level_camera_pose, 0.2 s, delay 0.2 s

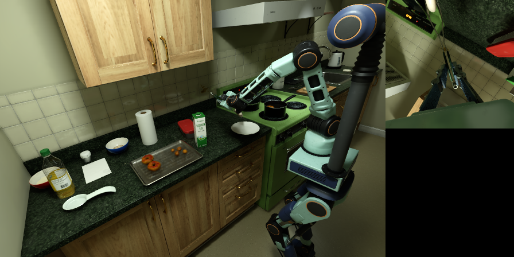R 140 431 1205, -23 23 94, -60 73 -33, 17. Base. Camera 1626, -5 46 89, 100 10 0
R535608551477523594440573467017 B500500500

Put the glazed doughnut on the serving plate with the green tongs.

R540621534462512592447578468015
